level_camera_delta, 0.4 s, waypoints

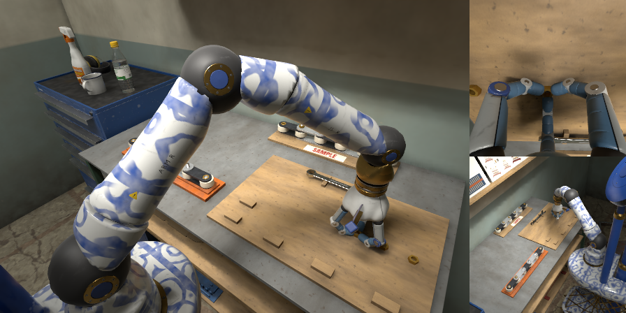R 251 533 405, 1 100 0, -37 1 93, 13, tips 0 -15 132, 13 7 132, -12 7 132. Base. Camera 542, -4 58 82, 100 7 0

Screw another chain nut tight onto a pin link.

R500500500500500500487t500504497i494496496m506496496 B500500500
